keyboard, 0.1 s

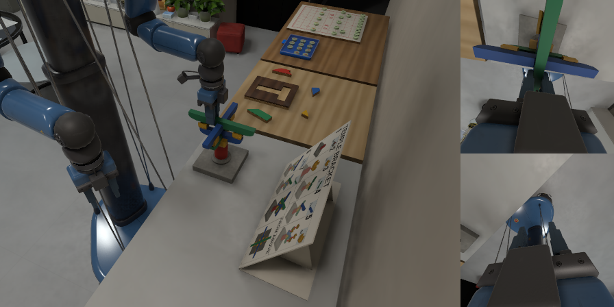R -307 663 486, 0 100 0, -81 0 -59, 46. L -44 647 781, 0 100 1, -40 0 -92, 17. Base. Camera 842, 1 72 70, 100 -2 0

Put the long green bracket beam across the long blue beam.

L> f3 x9
